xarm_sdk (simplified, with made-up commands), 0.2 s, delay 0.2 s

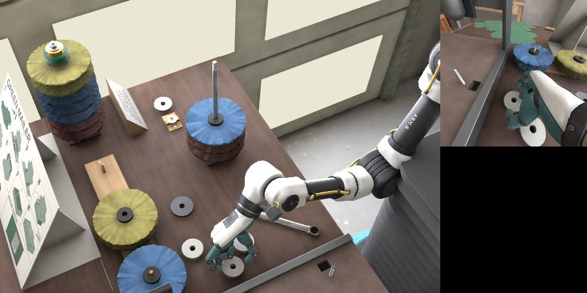R 593 -119 20, 8 49 -87, 99 -13 2, 36, tips 15 12 112, 15 82 113, 6 43 74, -10 40 66, -21 39 60. Base. Camera 853 365 1242, -25 -54 -81, -90 43 0
arm.set_servo_cartesian([592.7, -118.6, 19.8, 178.5, -30.0, 83.3])
arm.set_gripper_position(317)
arm.move_thumb(15.0, 11.9, 111.9)
arm.move_index(15.2, 82.1, 112.5)
arm.move_middle(6.2, 43.4, 74.3)
arm.move_ring(-9.7, 39.8, 65.9)
arm.move_little(-21.4, 38.7, 59.7)
base.move(0.0, 0.0, 0.0)

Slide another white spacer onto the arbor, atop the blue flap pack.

arm.set_servo_cartesian([591.6, -120.0, 1.2, 178.7, -29.8, 83.0])
arm.set_gripper_position(314)
arm.move_thumb(14.9, 12.0, 111.9)
arm.move_index(15.4, 81.3, 113.2)
arm.move_middle(6.2, 43.7, 73.9)
arm.move_ring(-9.8, 39.7, 65.8)
arm.move_little(-21.2, 38.7, 59.7)
base.move(0.0, -0.2, 0.0)
